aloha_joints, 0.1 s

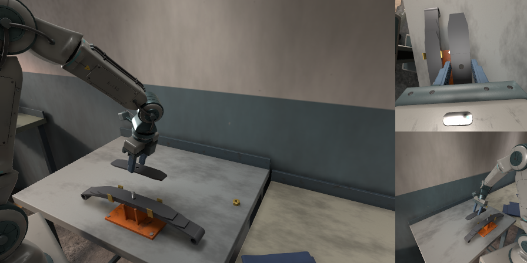R joints -18 15 -17 120 31 55 53, 446 97 147, -10 35 -93, 96 30 1, 42. Torso joints 518. Base. Camera 111 -562 575, 62 67 -41, 72 -69 -3
[-0.305, 0.270, -0.295, 2.095, 0.540, 0.962, 0.932, 0.38, 0.518, 0.000, 0.000, 0.000]

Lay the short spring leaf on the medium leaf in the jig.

[-0.256, 0.202, -0.329, 2.197, 0.500, 0.961, 0.858, 0.29, 0.518, 0.000, 0.000, 0.000]
